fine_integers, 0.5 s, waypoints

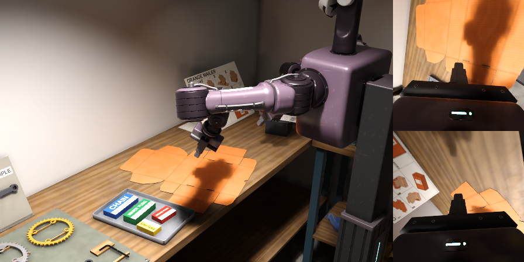R 487 -190 998, 52 3 -85, -81 34 -48, 0. L 472 214 995, 48 0 -88, -80 -42 -44, 0. Base. Camera -602 1311 1770, 64 -65 -41, -71 -70 1
48657,-18951,99767,-15301,21593,-3995,0,47206,21378,99502,-23644,15193,-6058,0,0,0,0

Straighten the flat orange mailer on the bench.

50438,-8950,97172,-21976,19681,-1713,39,43513,22072,94115,-26047,17344,-364,0,-7,4,2
